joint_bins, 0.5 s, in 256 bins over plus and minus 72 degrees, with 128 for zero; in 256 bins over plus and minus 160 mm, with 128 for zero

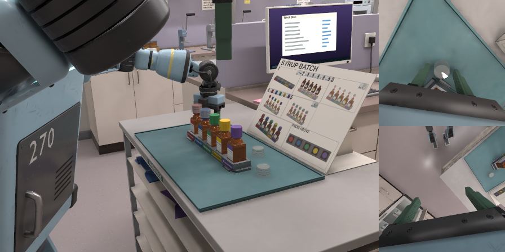R joints 126 18 -73 84 -69 115 -106, 426 -75 400, 0 0 -100, 0 100 0, 110. L joints 74 85 -74 76 -89 76 46, 369 660 34, 0 0 -100, 82 -58 0, 56. Torso joints 494. Base. Camera 425 -631 457, -10 95 -31, 100 9 -5

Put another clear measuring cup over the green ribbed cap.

128 128 128 128 128 128 128 255 127 128 128 127 128 127 128 70 128 128 128 128
